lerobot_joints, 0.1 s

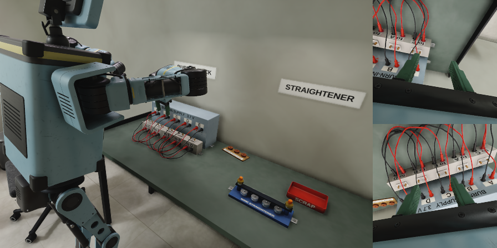R joints 106 31 -101 108 -104 71 -98, 477 -85 240, 32 11 -94, 0 99 12, 60. L joints 121 44 -119 117 -101 65 -105, 458 203 239, 32 0 -95, 0 100 0, 60. Torso joints 510. Base. Camera -308 -830 641, 74 54 -40, 61 -79 7
{"right_j1.pos": 106.2, "right_j2.pos": 30.7, "right_j3.pos": -101.0, "right_j4.pos": 108.1, "right_j5.pos": -104.3, "right_j6.pos": 71.1, "right_j7.pos": -97.7, "right_grip.pos": 55, "left_j1.pos": 120.8, "left_j2.pos": 43.7, "left_j3.pos": -119.2, "left_j4.pos": 117.3, "left_j5.pos": -101.0, "left_j6.pos": 65.0, "left_j7.pos": -104.7, "left_grip.pos": 55, "t1.pos": 510.1, "forward.pos": 0.0, "left.pos": 0.0, "turn_left.pos": 0.0}

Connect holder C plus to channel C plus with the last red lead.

{"right_j1.pos": 106.5, "right_j2.pos": 32.8, "right_j3.pos": -101.2, "right_j4.pos": 114.9, "right_j5.pos": -105.7, "right_j6.pos": 72.5, "right_j7.pos": -93.1, "right_grip.pos": 55, "left_j1.pos": 121.6, "left_j2.pos": 46.7, "left_j3.pos": -119.8, "left_j4.pos": 120.3, "left_j5.pos": -101.9, "left_j6.pos": 65.7, "left_j7.pos": -104.7, "left_grip.pos": 55, "t1.pos": 510.1, "forward.pos": 0.2, "left.pos": 0.0, "turn_left.pos": 0.0}
